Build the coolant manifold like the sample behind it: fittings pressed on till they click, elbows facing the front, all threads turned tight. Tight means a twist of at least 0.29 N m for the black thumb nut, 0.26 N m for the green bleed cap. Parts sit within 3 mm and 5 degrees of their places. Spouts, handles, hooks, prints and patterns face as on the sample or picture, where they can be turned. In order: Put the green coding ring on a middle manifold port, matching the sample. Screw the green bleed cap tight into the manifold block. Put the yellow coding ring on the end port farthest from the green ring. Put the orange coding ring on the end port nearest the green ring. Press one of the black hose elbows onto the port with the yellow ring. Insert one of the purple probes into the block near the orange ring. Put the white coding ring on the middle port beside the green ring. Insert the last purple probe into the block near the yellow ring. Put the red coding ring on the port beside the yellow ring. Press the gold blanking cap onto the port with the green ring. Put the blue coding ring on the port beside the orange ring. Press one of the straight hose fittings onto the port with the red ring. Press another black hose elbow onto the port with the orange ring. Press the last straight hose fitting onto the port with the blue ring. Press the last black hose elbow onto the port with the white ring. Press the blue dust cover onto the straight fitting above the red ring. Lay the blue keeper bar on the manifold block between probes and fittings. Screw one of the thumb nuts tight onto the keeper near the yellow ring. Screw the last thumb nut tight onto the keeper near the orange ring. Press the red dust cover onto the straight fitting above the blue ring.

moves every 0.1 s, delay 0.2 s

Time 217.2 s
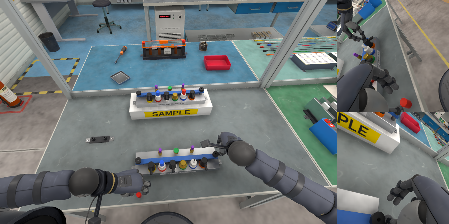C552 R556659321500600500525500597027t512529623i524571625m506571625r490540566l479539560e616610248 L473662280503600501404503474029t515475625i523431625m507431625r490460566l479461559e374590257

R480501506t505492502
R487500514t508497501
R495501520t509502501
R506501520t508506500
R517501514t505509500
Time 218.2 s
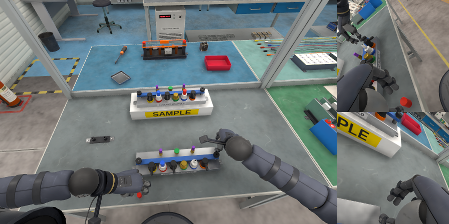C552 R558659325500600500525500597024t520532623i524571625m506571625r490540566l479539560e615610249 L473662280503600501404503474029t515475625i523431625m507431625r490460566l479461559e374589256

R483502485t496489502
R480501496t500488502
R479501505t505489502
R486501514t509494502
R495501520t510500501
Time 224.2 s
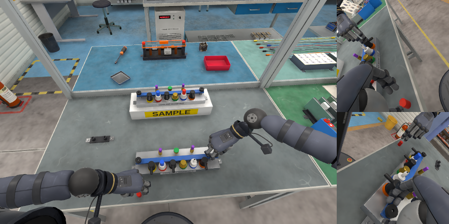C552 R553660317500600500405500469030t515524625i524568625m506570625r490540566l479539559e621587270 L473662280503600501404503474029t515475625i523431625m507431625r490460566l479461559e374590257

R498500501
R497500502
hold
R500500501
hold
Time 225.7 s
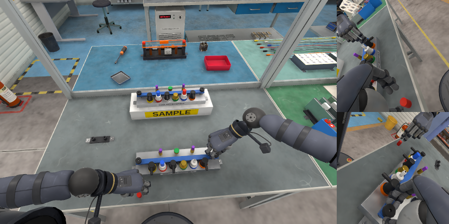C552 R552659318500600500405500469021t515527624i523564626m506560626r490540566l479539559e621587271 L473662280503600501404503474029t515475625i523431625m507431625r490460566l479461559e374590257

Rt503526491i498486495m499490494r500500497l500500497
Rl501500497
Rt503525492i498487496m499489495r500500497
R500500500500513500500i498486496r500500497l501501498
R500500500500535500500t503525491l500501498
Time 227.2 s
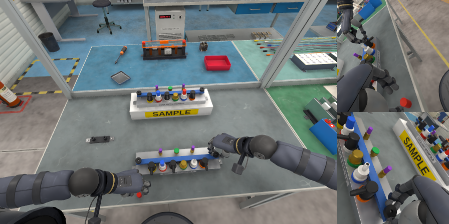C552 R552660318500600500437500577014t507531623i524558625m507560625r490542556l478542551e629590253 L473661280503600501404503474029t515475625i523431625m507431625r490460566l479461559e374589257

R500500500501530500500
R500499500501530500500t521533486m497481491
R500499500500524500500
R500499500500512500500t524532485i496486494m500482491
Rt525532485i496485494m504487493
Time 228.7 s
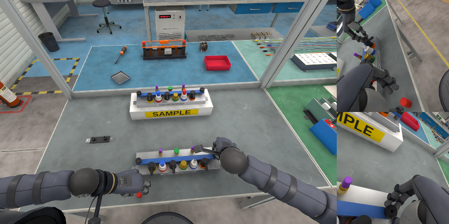C552 R552660318500600500530500595008t501534621i525556624m504559625r490543556l478542551e614611250 L473662280503600501404503474029t515475625i523431625m507431625r490460566l479461559e374590256

R501499499499504499500
R501499499499514500500
R502499499499525500500t520530489i496486494m504482492
R502499498499530499500e472519510
R502500496499529499500
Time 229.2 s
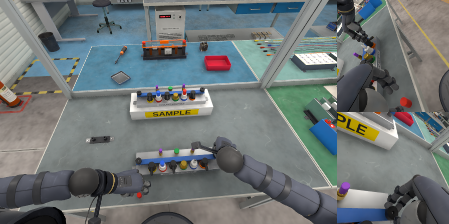C552 R552660318499600501547500588002t494539619i523552624m500559625r490543556l478542551e609616251 L473662280503600501404503474029t515475625i523431625m507431625r490460566l479461559e375590256

R502500495499519499500
Rt526525492i498489495m506479491
hold
hold
Rt521519493m504478489
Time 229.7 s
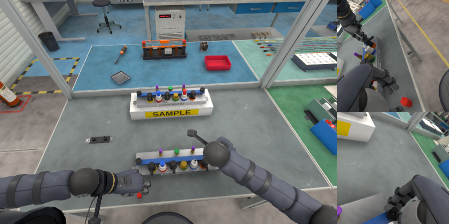C552 R552659318500600502569499572000t494547617i523549623m501561627r490543556l478542551e601620253 L473662280503600501404503474029t515475625i523431625m507431625r490460566l479461559e375589256

Rt518511498i499497498m504483492r500499502l500499501
Rt514494504i501509501m504497496r500497504l501498505
Rt517479508i501517502m501505498r500497510l501497506
Rt518474508i500516501m501506497l501498506
Rt519472508i499515501m501507499l500499504
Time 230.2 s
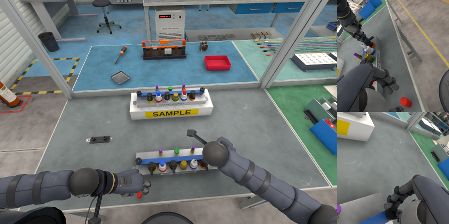C552 R552659318501600501570499572000t498547617i525557625m506563626r490540560l479540555e601620254 L473662280503600501404504474029t515475625i523431625m507431625r490460566l479461559e375589256

Rt517471506i499506500m501504500
Rt517470506i500502500l500500502
R489504499499495501500t519469506i500499500
R489505499499476501500t522467505m500499500 L497500500
R489505498499456501500t524465505i500499500e538474491
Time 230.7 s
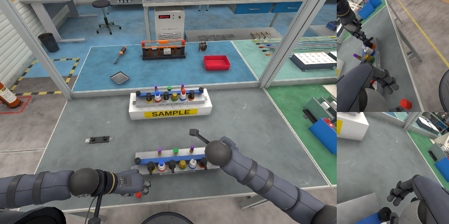C552 R554658319502600501569498573017t506538620i524570625m506570625r490540566l478539560e602619254 L473662280503600501404503474029t515475625i523431625m507431625r490460566l479461559e374590257

R489506497498447502500t526465503e544465489
R489507495498445502500t525468502e540462489
R489508493498445501500t524471501e535461492
R491508491498449501500e526464498
R498501498501470501500t497504501 L499500500
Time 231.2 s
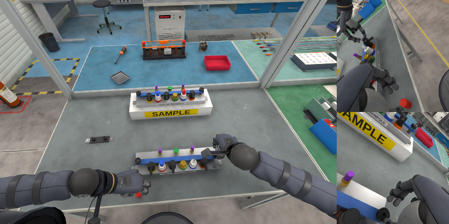C552 R552659318501600499482501598045t526509625i524569625m506569625r490540566l478539560e623600250 L473662280503600501404503474029t515475625i523431625m507431625r490460566l479461559e374589256

R501500499501490502500t485519501
R502501499t484521500
Rt491514499 L501499500
hold
hold
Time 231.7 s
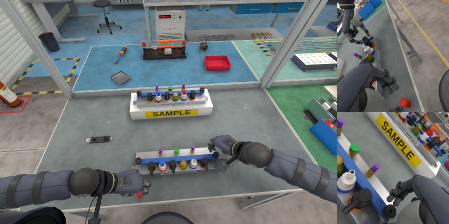C552 R552660318500600500457500590032t516522624i524569625m506569625r490540566l478539560e627595250 L473662280503600501404503474029t515475625i523431625m507431625r490460566l479461559e374590257

R500500499t499501500
R500500498
hold
hold
hold
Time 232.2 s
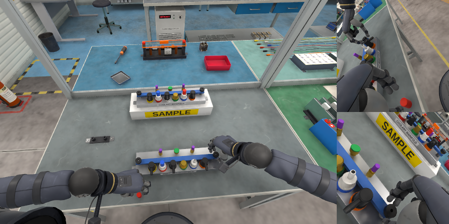C552 R552660317500600500457500590030t515524624i524569625m506569625r490540566l478539560e627595250 L473661280503600501404503474029t515475625i523431625m507431625r490460566l479461559e374590257

Rt500504500i500496500m500496500
Rt500505500i500495500
Ri500495500m500495500
Rt500502500i500495500m500495500
Rt500499500i500495500m500495500
Ri500494500m500501500
Rt501513497i499495498m500495498r500500499l500500499
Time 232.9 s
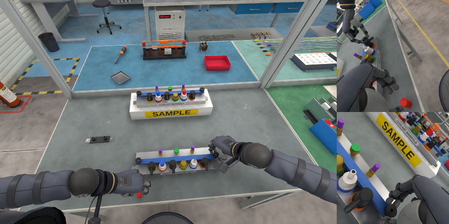C552 R552660317500600500457500590021t515528625i524563626m506563626r490540566l478539560e627595250 L473661280503600501404503474029t515475625i523431625m507431625r490460566l479461559e374590257

Rt502527491i498490496m499490495r500500497l501500497
R501500499500501500500t503528490i498490495m499488495
R500500500500512500500t502524492i498490496m499490496r500500497l501501497
R500500501500524500500i498488496m500488495r500500497l501501497
R501499501500529500500
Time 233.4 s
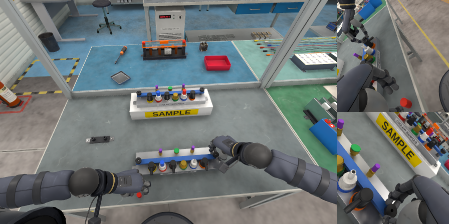C552 R552660317500600500460500592017t516531624i524561625m506562625r490540563l479539557e627596249 L473661280503600501404503474029t515475625i523431625m507431625r490460566l479461559e374590257

R501499500500530499500t505525491m500487494r500500497l500500498
R502500500500530499500t507528489i497489496m499484493r500500497l500500498e481522504
R502500500500530500500t510531488i497488496m498482492l500500498
R503500500500530499500t513532487i497488495m498480491r500501498l500501498
R503499499500528499500r500501498
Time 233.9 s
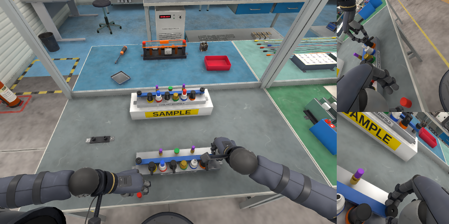C552 R552660317499600500513500599015t508531623i524558624m507564626r490540559l479540554e617609250 L473662280503600501404504474029t515475625i523431625m507431625r490460566l479461559e375590257

R504499499499518499500t518531486m499479490l500501499
R504500499499507499500 L501500499
Rt522531486i498491496m497478489r499501499l500501499
hold
R504499499499503500500t523531486i497491496m495477488r500502499
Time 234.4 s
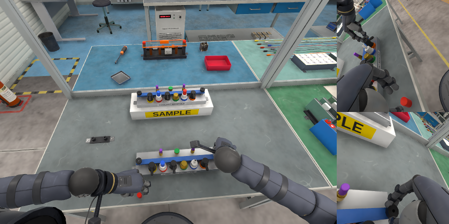C552 R552660317500600500543500590013t504533622i524555624m509565626r490541557l478541552e610615251 L474662280503600501404504474029t515475625i523431625m507431625r490460566l479461559e375590256

R503499499499513500500
R504499499500525499500t524531486e479513508
R504499500500530499500t524530486i496488495m506483492e473515510
R504499500499529499500t513528488i496489495m506485494r499501500e473514509
R504499499499519500500
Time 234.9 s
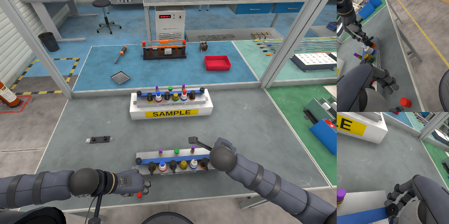C552 R551660317500600501559500581010t505535622i525557624m499562624r490543556l478542551e605618252 L473662280503600501404503474029t515475625i523431625m507431625r490460566l479461559e375590256

Rt515526489m502479490
Rt519525490i496493497
hold
Rt520525490m500477489 L501501499
L501506498
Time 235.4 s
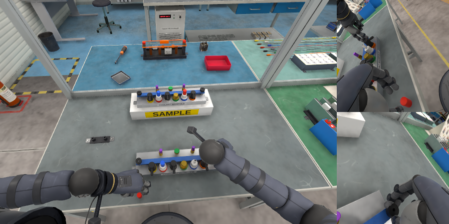C552 R552660317500600501578500562009t500537621i525554623m505566626r490543556l478542551e597622254 L473662280503600501404504474029t515475625i523431625m507431625r490460566l479461559e375590256

Rt522526490 L502512497
L503514497
Rt523526489 L502514498
L501513498
Rt524526488m500476488 L501511498
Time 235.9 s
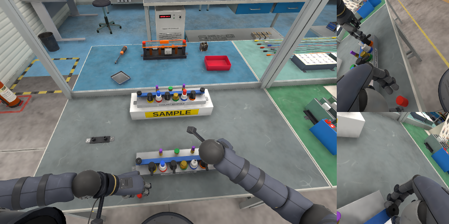C552 R552660317500600501578500562009t501537621i525554623m505566626r490543556l478542551e598622254 L474667279504600501404504474029t515475625i523431625m507431625r490460566l479461559e376593255

L501506499
Rt525527488m501477489
Rm503480491
hold
Rt525527488m503479490 L501500499
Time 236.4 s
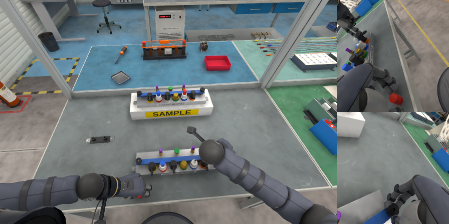C552 R551660317499600501578500562008t502537621i525555624m502565626r490543556l478542551e598622254 L474671279503600501404504474029t515475625i523431625m507431625r490460566l479461559e377594255

hold
Rt514514496i498496498m502489496 Lt500493500i500505500m500505500
Rt499500500i500499500m498498500
Rt500499500i500502500m498500500 Li500505500m500505500
Rt501497500i500503500m499502500 Lt500494500i500505500m500505500
R504499498499501499500t502497500i500505500m499503499 Lt500495500i500505500m500505500
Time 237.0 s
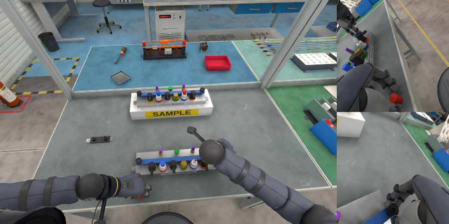C552 R552660317499600501578500562010t500536621i526555624m502567626r490543556l478542551e598622254 L474671279503600501404504474019t515469625i523436625m507435625r490460566l479461559e377594255

Rt505490501i501511501m500507499r500499502l500499501 Lt500495500i500505500m500505500
Rt510490502i499514501m502507499r500498506l500500503 Lt500499500i500506500m500500499
Rt510493503i499516502m503503500r500499504l500499503 Lt501490497i500504499m500504498r500500499
Rt508497502i496516502m504498500r500497504l501498506 Lt502482493i499506497m499508496r500500497l500500498
Rt505500501i497505501m503495500r500498504 Lt503479492i498507496m499510496
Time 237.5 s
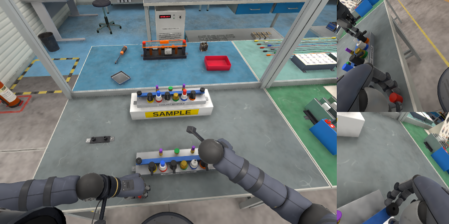C552 R552660317500600500579500561029t507526623i526564624m503574625r490542560l478541553e598622255 L474671279504600501404504474012t515467625i524441626m507439626r490460566l479461559e377594255

R500495501i499498500r500499505l500500503 L500494500t502484494i498507497m499508497r500500497l501500497
R501484502t502500500i500495500l500500502 L500484501t501486495r500500497
R508477504500497500500 L507474504500499500500m500509497r500500497l501500498
R518476508500491500500 L519469509500498500500r500500497l500500498
R527476512500486500500 L530470514500496500500
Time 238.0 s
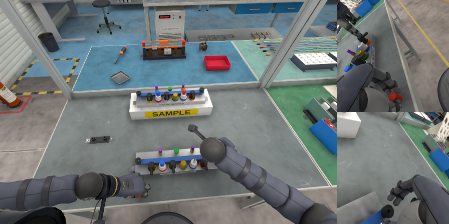C552 R553655318500600500579500562031t514525624i524570625m506570625r490540566l478540559e599621256 L474666280503600501404503474009t515464624i524441625m506439625r490460562l479461556e376593256

R533476515500483500500l501500501 L538477519500493500500r500500497l500500498
R533476516500483501500e538470494 L542483522500491500500
R529478514500483501500 L543487523500491500500t501485495m500509496r499499498l500499498
R524484512500486500500 L543488522500492500500
R518492508500492500500 L543488522500492500500t501484495
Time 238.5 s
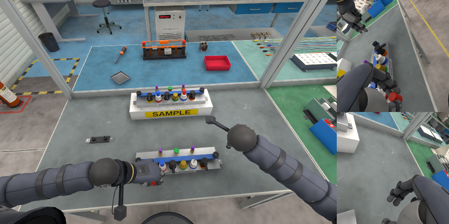C552 R568642325500600500559500581030t515524624i523569625m506570625r490540566l479539560e617607254 L492653289503600501407504462009t515464624i524441625m506439626r491460558l479461553e392611265

R511498505501497500500 L543488522500492500500t501484494i499508497r500499499l500499499
L543488522501492500500t501483494
R501500500500500500500 L542490521501492500500r500499499l500499499
L539493520500491500500t501482493i498508497m499510495r500498499e547508517
L531499516500493500500t501480493i498509497m499511495
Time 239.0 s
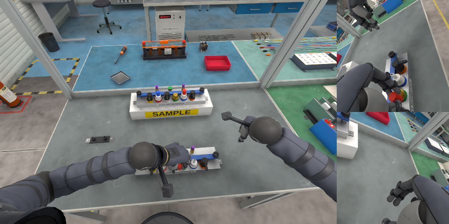C552 R575639328500600500549500587030t515524624i523569625m506570625r490540566l479539560e621603252 L516647302503600502414503449009t515464624i524441625m506439626r490459557l478459552e421624276

L520507510t502479492
R499500500 L510509505
L503504502
hold
L500500500
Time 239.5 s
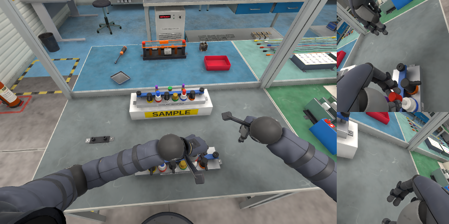C552 R575639328500600500549500587030t515524624i523569625m506570625r490540566l479539560e621603252 L528649309502600501418503442008t515464624i524441625m506439625r490457556l478458551e432626280

hold
hold
hold
R500500500
hold
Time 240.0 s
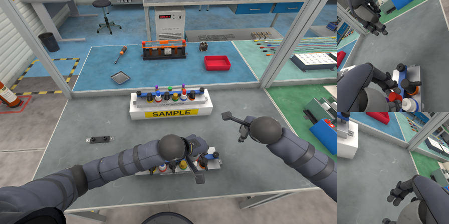C552 R575639329500600500549500587030t515524624i523569625m506570625r490540566l479539560e621603252 L529649309503600502418503442008t515464624i524441625m506439625r490457556l478458551e432626280

hold
L498503499501500498500
L497507499502500496500
L497509499
L499509499
L500507500
hold
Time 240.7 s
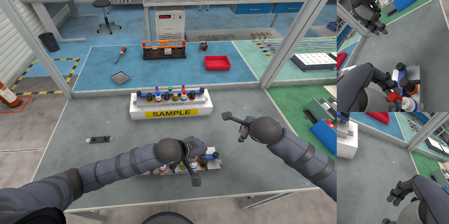C552 R575639329500600500549500587030t515524624i523569625m506570625r490540566l479539560e622603252 L528651308507600504419507442008t515464624i524441625m506439625r490457556l478458551e429626277

hold
L499502500t500490497i499505499m500506498
L499500500t500499500i500500501m500501500
Lt500502500i500499500m500499500
L500499501t500503500i500498500m500498500
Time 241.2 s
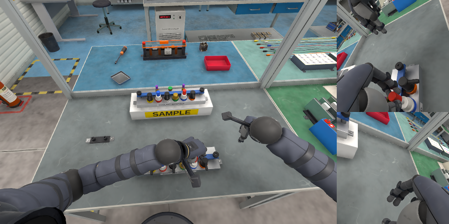C552 R575639329500600500549500587030t515524624i523569625m506570625r490540566l479539560e621603252 L528652308507600504419508442009t515464624i524441625m506439625r490457556l478458551e429626277

L500495501499500502500t500503499i500497499m500497499
L501489501499500504500t500502500
L502485501t500501500m500499500
L502487501499500501500t500502500m500501500r500501501l500501501
L501492500r500503503l500501504
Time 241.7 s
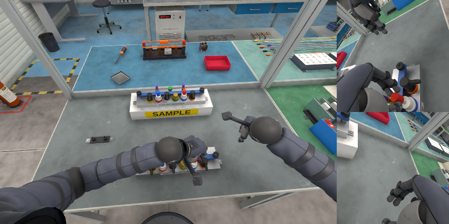C552 R575639329500600500549500587030t515524624i523569625m506570625r490540566l479539560e622603252 L528649309503600503418504442016t515468624i525438625m506436625r490457556l478458551e431626279

L500497500i499500500r500502506l500501503
Lr500501504l501501505
Lr500500503l501501504
Lt500497500i500503500m501503500r500500505l501501505
Lt500496500i500504500m501504500
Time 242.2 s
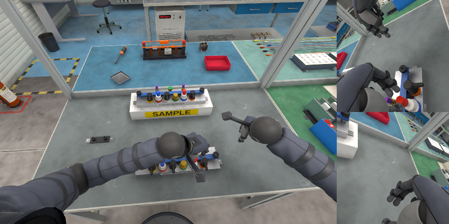C552 R575639329500600500549500587030t515524624i523569625m506570625r490540566l479539560e621603252 L528646309503600502418503442018t515470624i524437625m506437625r490460561l478460556e433625281

Lm500504500
R500500500 Lt500496500i500504500m500504500
Lt500496500i500504500m500504500
Li500504500m500504500
Lt500496500i500504500m500504500
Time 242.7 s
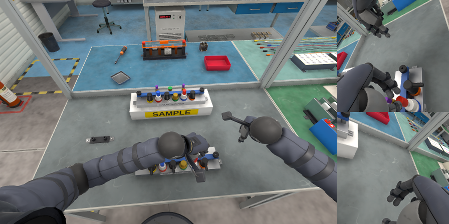C552 R575639329500600500549500587030t515524624i523569625m506570625r490540566l479539560e621603252 L528646309503600502418503442008t515465624i524442625m506442625r490460566l479461560e433625281

Lt500496500i500504500m500505500
Lt500496500i500504500m500505500
Lt500496500i500504500
Lt500498499i499501499m500501499l500500499
L500502500t501493498i499504499m500504499r500500498l500500498
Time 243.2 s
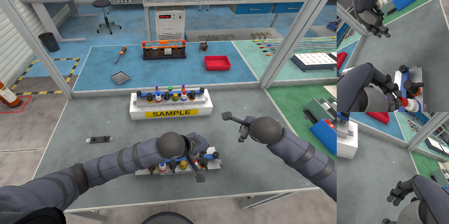C552 R575639329500600500549500587030t515524624i523569625m506570625r490540566l479539560e621603252 L528646309503600502418503442000t515460624i524448625m506449625r490460566l479461560e433625281

L500504500i499503499r500500497l501500497
L499506499t500496499i500502500m500503499
L498507498t500496499r500500497l500500497
L500510499t500494498i499503499r500499498
L503512500t501492497m499502499r500499498l500499498
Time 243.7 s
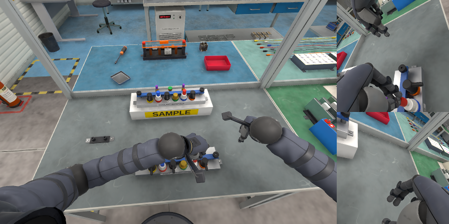C552 R575639329500600500549500587030t515524624i523569625m506570625r490540566l479539560e621603252 L528647309503600502418503442000t515459624i524449625m507450625r490460563l479461557e432626280

L502513502r500499498
L499515503t502490497i499504498m499503499l500499499
L497517501t502490497r499499498l500499498
L497517499t502489496i499505498m500505498r499499498
L500517499r500499497l500499498
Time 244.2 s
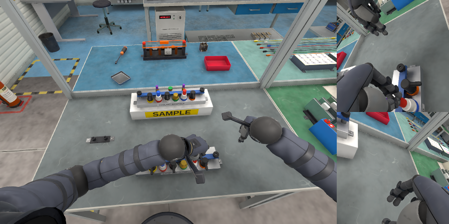C552 R575639329500600500549500587030t515524624i523569625m506570625r490540566l479539560e622603252 L529650309503600502418504443000t514458624i523450625m506450624r490459560l479460554e432626279

L502517500l500499498
L500516502r500499498
L499516504t502487496
L498516503
L497516501
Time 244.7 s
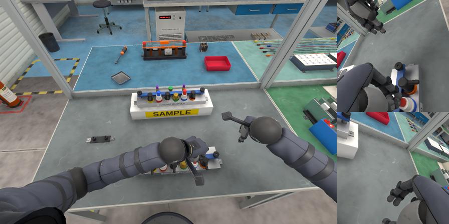C552 R575639329500600500549500587030t515524624i523569625m506570625r490540566l479539560e622603253 L530652310504600503418505443000t514460624i524451625m506452623r490457557l478458551e432626279

L498514501
L499512502
L500505502
L500497502
L500489502
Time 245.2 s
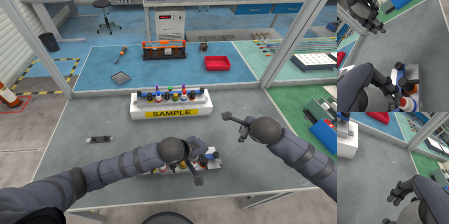C552 R575639329500600500549500587030t515524624i523569625m506570625r490540566l479539560e622603252 L529651309503600503418504443000t514459624i524451625m506452624r490457556l478458551e432626279

L500483501t501491497i499503499m500503499
L500487499t501490497i499504499m499504498
L499495499t501489496i498504498
Lt501490497
Lm500504498
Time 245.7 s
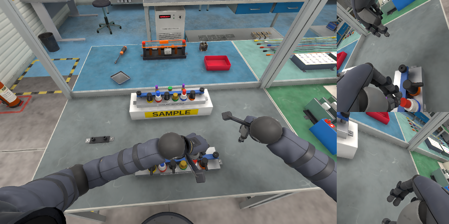C552 R575639329500600500549500587030t515524624i523569625m506570625r490540566l479539560e621603252 L528646309503600502418503442000t515457624i524450625m506451625r490457556l478458551e433626280

Lt501489496i499505498
L497498500t501491497i499504499m500503498
L488491501t501503499i501494501m501493500r500502502l500500501
L477483503t500519500i501482501m500480501r500501504l501502505
L466477505t500526500i501479500m500478500r500501506
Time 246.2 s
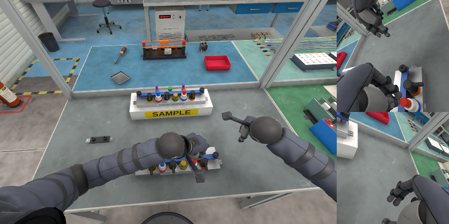C552 R575639329500600500549500587030t515524624i523569625m506570625r490540566l479539560e621603251 L527645309503600502418503442000t515457624i523449625m506450625r490457556l478458551e431625280

L460473506i500481499m500480500r500501504l500501504
L459471506t500512500i499488499r500500502l500500502
L463475505r500500502l500500502e467482505
L472485503r500500502
L482494502r500500502l500500502
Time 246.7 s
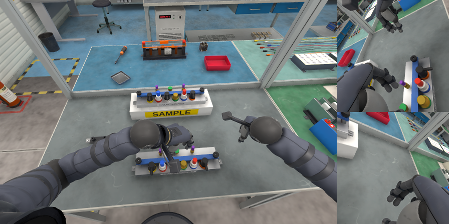C552 R575639329500600500549500587030t515524624i523569625m506570625r490540566l479539560e622603251 L508631311503600502418504442043t515482624i524425625m506424625r490459562l478460557e414617282

L492498501r500500502
Ll500501501
Lr500501501
Lr500501501
L499503502t500495500i500504500m500505500l501500500
